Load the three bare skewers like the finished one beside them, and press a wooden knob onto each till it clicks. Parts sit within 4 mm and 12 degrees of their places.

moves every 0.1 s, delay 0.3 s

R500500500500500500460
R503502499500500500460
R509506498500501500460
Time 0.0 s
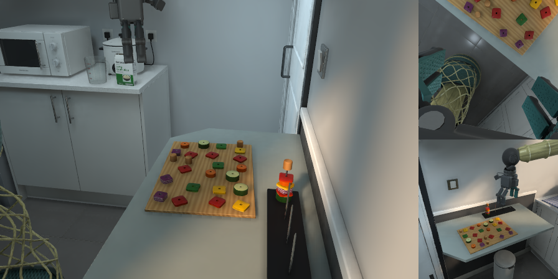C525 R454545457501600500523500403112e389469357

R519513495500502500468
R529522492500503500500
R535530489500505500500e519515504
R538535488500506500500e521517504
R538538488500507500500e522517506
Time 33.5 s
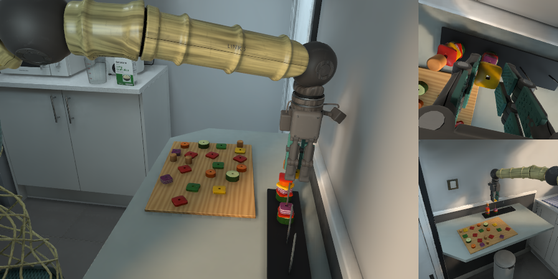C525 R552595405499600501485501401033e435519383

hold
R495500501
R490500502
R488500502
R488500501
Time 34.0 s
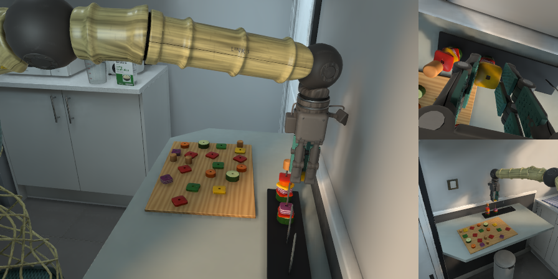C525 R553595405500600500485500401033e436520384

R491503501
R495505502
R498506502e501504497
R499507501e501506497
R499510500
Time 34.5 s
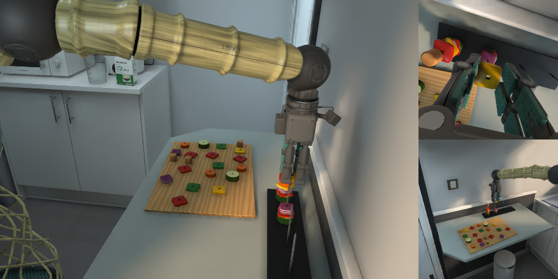C525 R548597405500600500485500401033e433516379

R499515500
R500524500
R500531500
R500526501
R499516501
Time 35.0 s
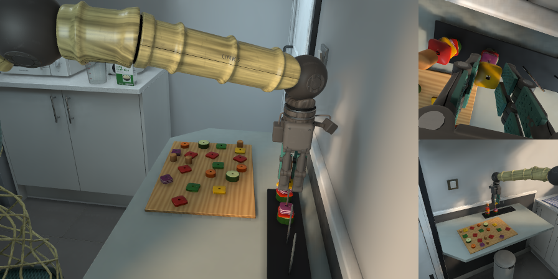C525 R547602405500600500485500401033e433518378

R499508501
R499505501
hold
R500501500
hold
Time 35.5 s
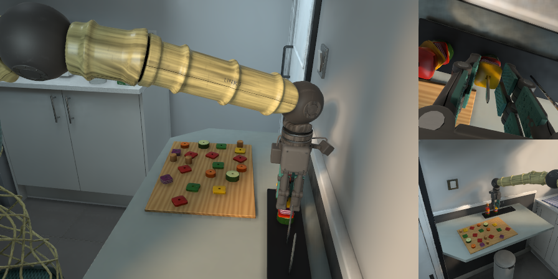C525 R547614405500600500485500401033e435523378

hold
R499499501500500500512
hold
hold
hold
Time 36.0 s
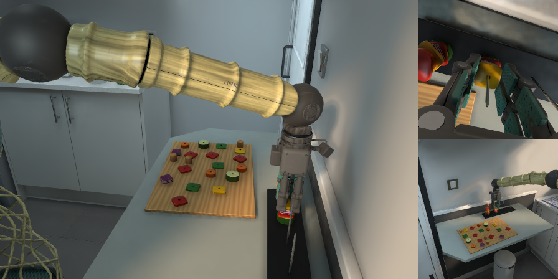C525 R548615405500600500485500401033e435524379

hold
hold
R500493501e499500498
R500485501
R499472500
R498460502499500500490
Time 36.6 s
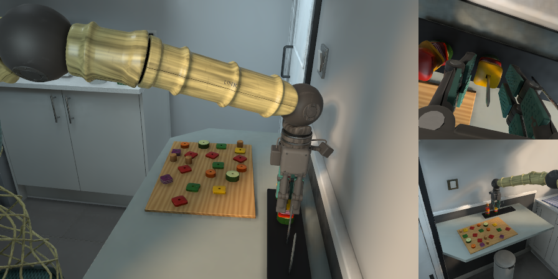C525 R547615405500600500485500401045e435524378

R496455509
R494460517e494481502
R491471527500501500500
R488484536500503500500
R485498544500503501500
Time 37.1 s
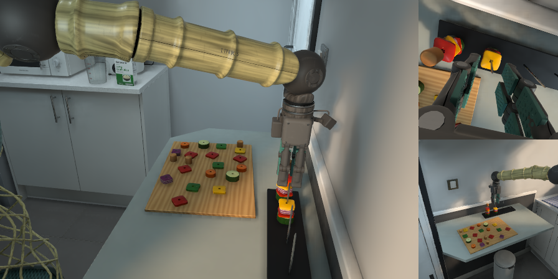C525 R546597408500600500485500401035e432516379

R483508547500503501500e501492512
R483515546500503500500e502496511
R484520544500503500500e504498514
R485524543500503500500e506501516
R486526543501503500500
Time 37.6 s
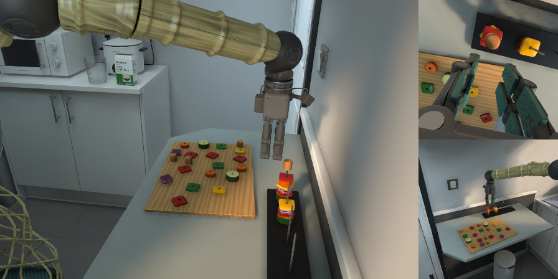C525 R539594429500600500480500402035e431508383

R485529542501503500500
R485529539500503500500
R486528536500503500500e508508519
R488526532
R492519522501501500500
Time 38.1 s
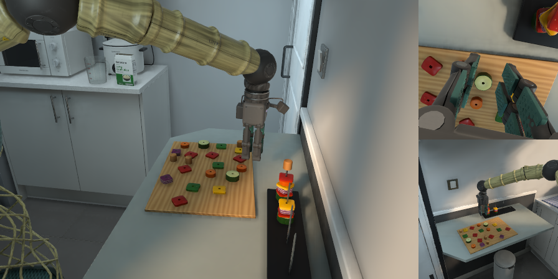C525 R532606450500600500475500403035e434508392

R495511514
R498505507
R499501502
hold
hold
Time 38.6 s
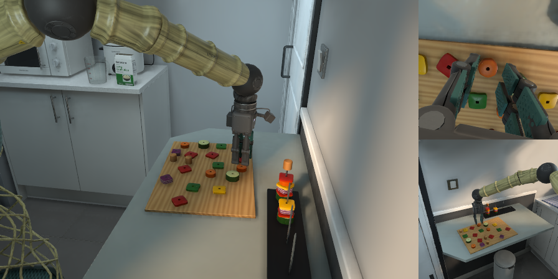C525 R526619465500600500472500404035e437511401

hold
hold
R500503500
R501507499
R501512499
R500514500
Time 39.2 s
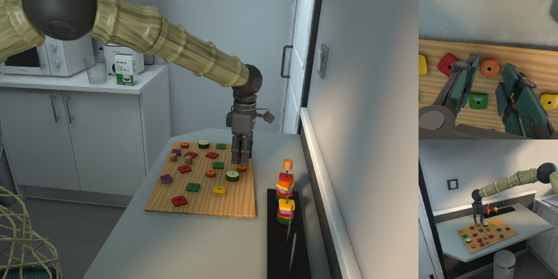C525 R526619465500600500472500404035e437511401

R499513500
R499509500
hold
R500500501
R500499501500500500490e501503498
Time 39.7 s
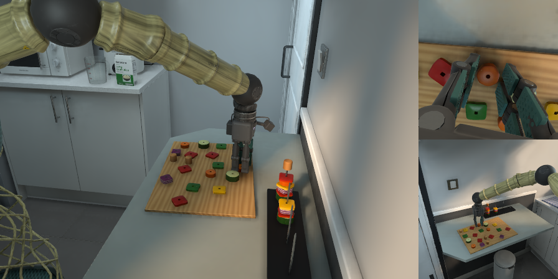C525 R526625465500600500472500404035e438514402

hold
hold
hold
hold
hold
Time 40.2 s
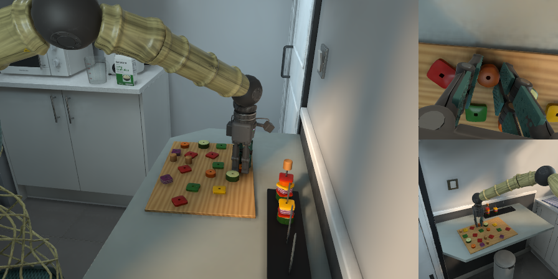C525 R526626465500600500472500404027e439516401

R500493500
R500485500
R501471498
R502461493e493483493
R506456484500498500500e492485487
R510459474500497500500e492488484
R515465466500497500500e493493483
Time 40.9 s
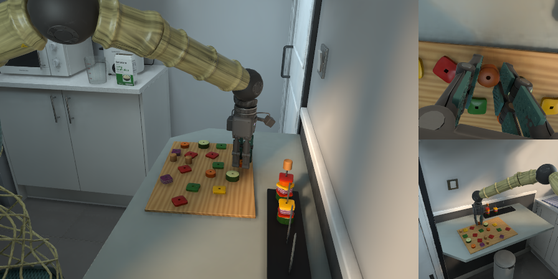C525 R527620464500600500472500404027e437512401

R517471461500497500500e496498483
R518477458500497500500e497501484
R519482455499497500500e498504485
R520488454499497500500e500509487
R521492453500497500500
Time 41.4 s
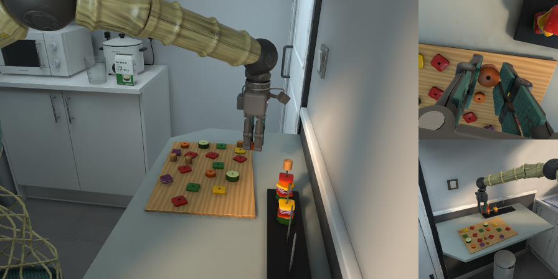C525 R533599449500600501476501403027e433506392

R520497452500497500500
R519500453500497500500
R519503456e504519494
R517505461499498499500e505519496
R512506472e505513499
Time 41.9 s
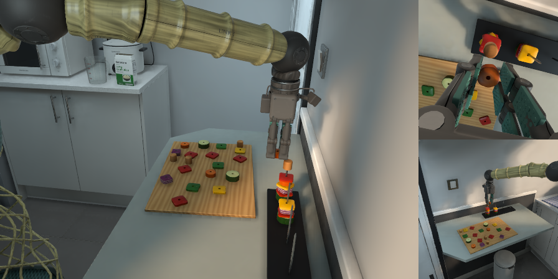C525 R544593423500600501482501402027e433511385

R507503484e504509500
R503500494
hold
hold
R495500501
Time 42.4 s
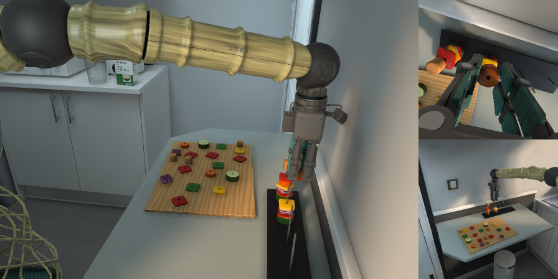C525 R552595405500600501485501401027e435520383

R491500501
R489500502
R489500502
R492503502
R496505501
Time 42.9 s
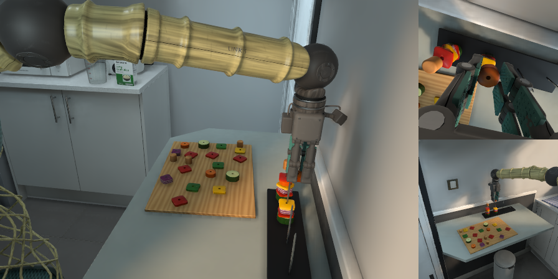C525 R551596405500600500485500401027e434518381

R498506501
R499507501
R500510500
R500514500
R499521500
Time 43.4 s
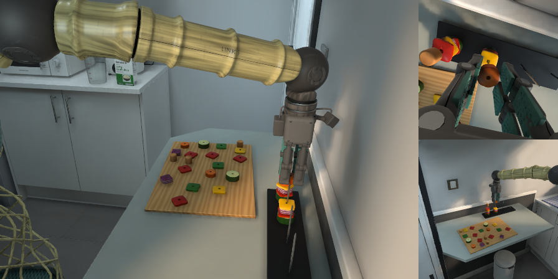C525 R547598405500600500485500401027e432517378

R499527501
R500524501
R500517501
R499508501
hold
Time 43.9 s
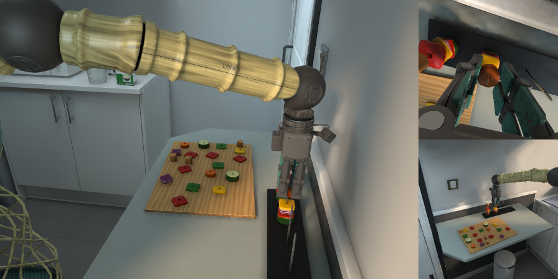C525 R547608405500600500485500401027e434521378

hold
hold
R500499500500500500511
hold
hold
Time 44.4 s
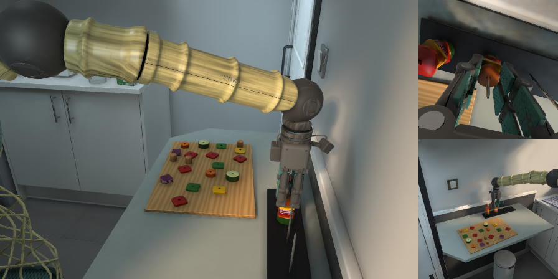C525 R547613405500600500485500401027e434523378

hold
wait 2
R499493501e499500497
R499485501
R499472501
R498463504500500500508
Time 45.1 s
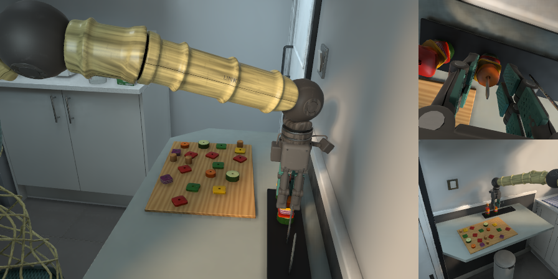C525 R547613405500600500485500401038e434523378

R493460513500501500500
R488466522500502500500e494478501
R483475533499504501500e493479503
R479486541499506501500e493480505
R476496545500507500500
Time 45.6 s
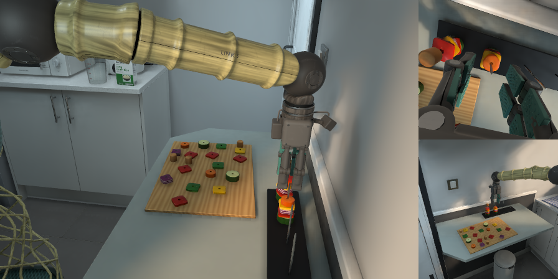C525 R546598407501600500485501401046e432515378

R475502546500507500500
R475507546500507501500e499488511
R477512545501508501500e501492512
R478515544501507500500e501492514
R477516544500507500500e502493516
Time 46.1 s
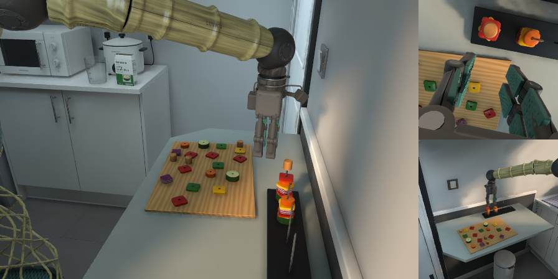C525 R535591429501600500474500403046e428504381

R477516543500507501500e503495518
R476519543500507501500e504496520
R477521542500507500500e504497521
R478521541501507500500e505498523
R479522541501507500500e505499525
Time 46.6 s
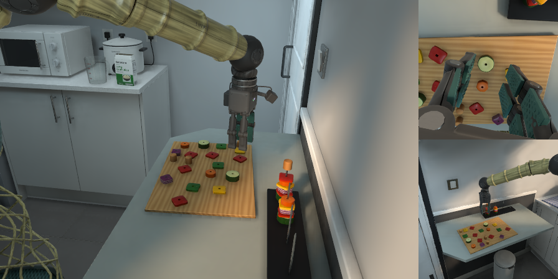C525 R522599453500600500461500408046e429499389

R479523541500507500500e506502526
R480522538500506500500
R482520533501505500500
R486515524
R492509514500501500500
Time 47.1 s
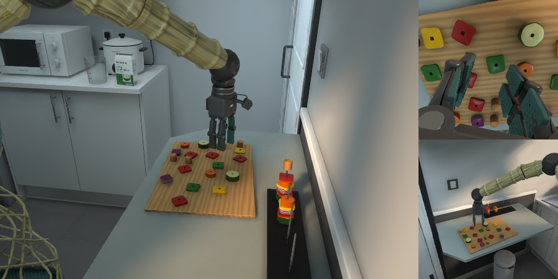C525 R511610473500600500450500414046e432499403

R497504506
hold
R500499500
hold
hold
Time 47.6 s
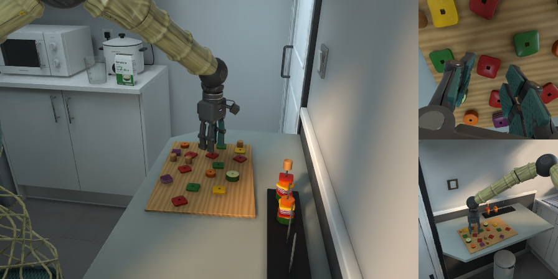C525 R504619487500600500444500417046e433499412

R500503500
R500508500
R500513500e504509499
R500514500500499500500
R500512500
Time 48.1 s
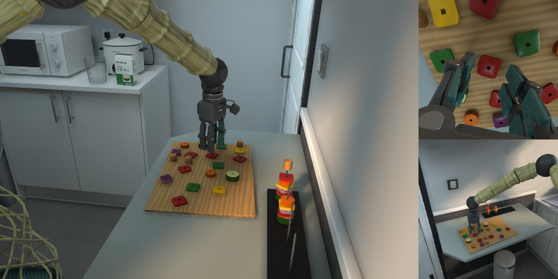C525 R504619487500600500444500417046e433499412

R500509500
hold
R499501501
R499500500500500500485
R500500500
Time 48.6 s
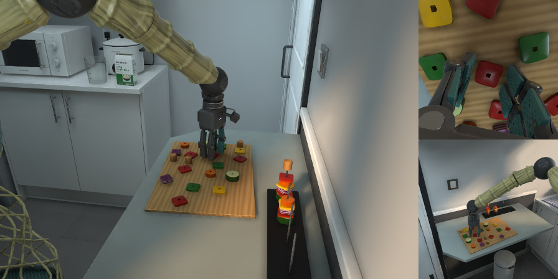C525 R504626487500600500445500416046e435503412

hold
hold
hold
hold
R500493500
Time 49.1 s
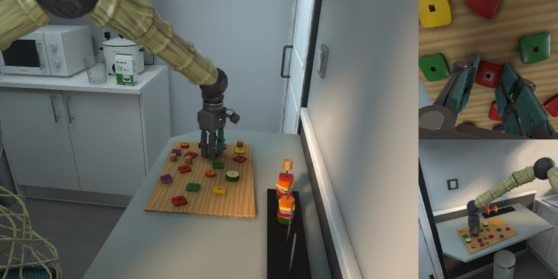C525 R504626487500600500445500416033e435503413

R500484500
R502470496
R505461490500498500500e491485485
R512459480500496500500e492489477
R518463469500494500500e493493474
R522470462500493500500e494497474
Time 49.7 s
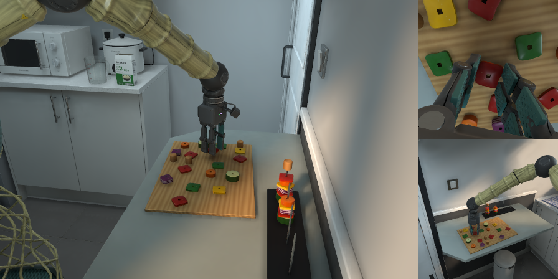C525 R504619486500600500445500416033e433499411

R524474459500493500500e495501474
R525480458500493501500e497505477
R527484456500493500500e499508479
R528488454499493500500e499510480
R527490454499493500500e500511482
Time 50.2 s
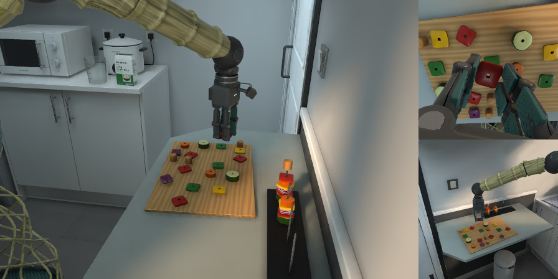C525 R514600469500600500455501411033e430496397

R527492454500493500500e501513484
R527494454500493499500e502514486
R527497454500493499500e503516488
R528499454499493499500e505518491
R528501453499493499500
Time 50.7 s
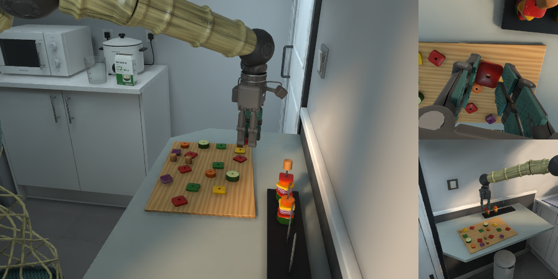C525 R529594444499600501467500406033e430502387

R527503455500493500500
R526504457500494500500
R523505462499495499500
R516504473499497499500
R510502484
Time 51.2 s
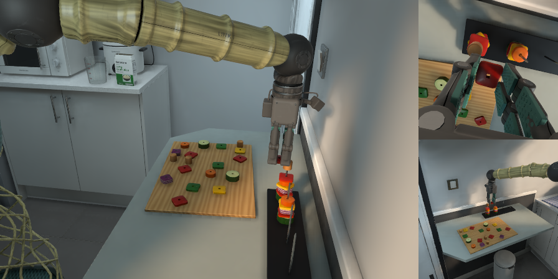C525 R545594418499600501480501402033e433513382

R504500494
hold
R500499501
hold
R499500501
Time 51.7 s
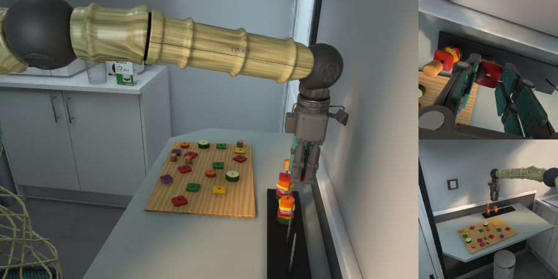C525 R553596404500600501485501401033e436520384

R495500501e497499492
R491500502
R488500502
R487500502
R491502502
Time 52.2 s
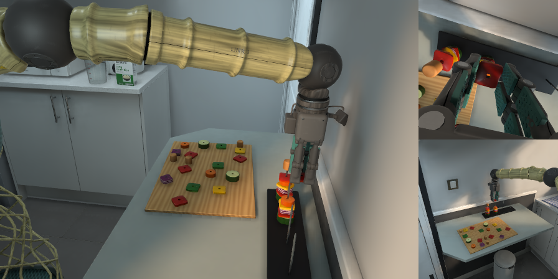C525 R553596405500600500485500401033e435520383

R495504502
R498506501
R499508500
R499510500
R499513500
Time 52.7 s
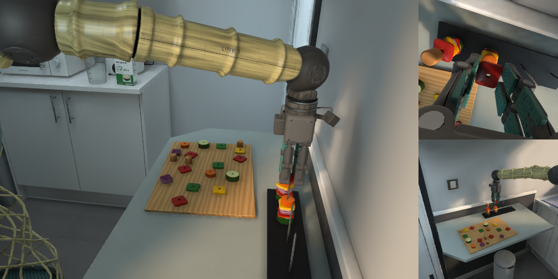C525 R548597405500600500485500401033e433517378

R500517501
R500520501
R500517501
R499511500
R499505501
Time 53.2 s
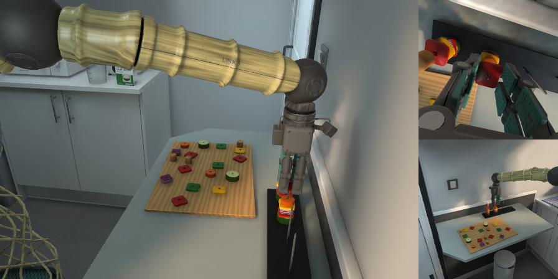C525 R547603405500600500485500401033e433519378

hold
hold
hold
R499499500500500500512
hold
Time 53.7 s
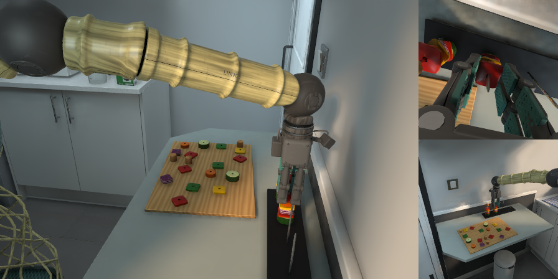C525 R547610405500600500485500401033e434522378

hold
hold
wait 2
R500493501
R500485501500500500504e498496498
R498473503e495490497
